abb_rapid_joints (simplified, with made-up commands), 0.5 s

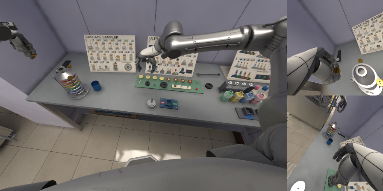R joints 79 63 -80 122 76 -44 21, 601 -100 1072, 0 0 -100, 51 86 0, 57, tips 13 14 134, 25 88 136, 7 88 135, -11 44 71. L joints 49 68 -29 95 55 -82 44, 719 489 1153, 0 0 -100, -96 -26 0, 16, tips 16 -34 133, 26 -67 135, 7 -65 135, -11 -47 60. Torso joints 794. Base. Camera 129 -10 1483, 58 -9 -81, -16 -99 0
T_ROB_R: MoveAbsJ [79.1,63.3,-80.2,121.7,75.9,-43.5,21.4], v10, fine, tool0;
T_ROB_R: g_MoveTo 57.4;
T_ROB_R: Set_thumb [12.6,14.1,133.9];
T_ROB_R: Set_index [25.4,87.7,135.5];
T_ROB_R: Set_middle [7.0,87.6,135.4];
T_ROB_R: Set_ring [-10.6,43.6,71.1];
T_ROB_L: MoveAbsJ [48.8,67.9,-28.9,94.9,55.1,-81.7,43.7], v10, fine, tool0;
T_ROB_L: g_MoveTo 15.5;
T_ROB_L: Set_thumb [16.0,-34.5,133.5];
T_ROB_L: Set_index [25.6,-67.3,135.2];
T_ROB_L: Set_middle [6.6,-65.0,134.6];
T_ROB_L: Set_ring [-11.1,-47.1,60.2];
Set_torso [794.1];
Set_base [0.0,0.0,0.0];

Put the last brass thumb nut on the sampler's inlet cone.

T_ROB_R: g_MoveTo 57.3;
T_ROB_R: Set_thumb [12.5,14.3,133.8];
T_ROB_R: Set_index [25.4,87.6,135.6];
T_ROB_R: Set_middle [7.0,86.8,135.4];
T_ROB_R: Set_ring [-10.6,43.5,71.2];
T_ROB_L: MoveAbsJ [44.2,65.7,-29.9,94.7,51.2,-77.3,44.9], v150, fine, tool0;
T_ROB_L: g_MoveTo 0.7;
T_ROB_L: Set_thumb [15.0,-58.5,124.5];
T_ROB_L: Set_index [23.3,-52.8,130.2];
T_ROB_L: Set_middle [6.3,-55.8,130.4];
T_ROB_L: Set_ring [-11.1,-46.4,60.3];
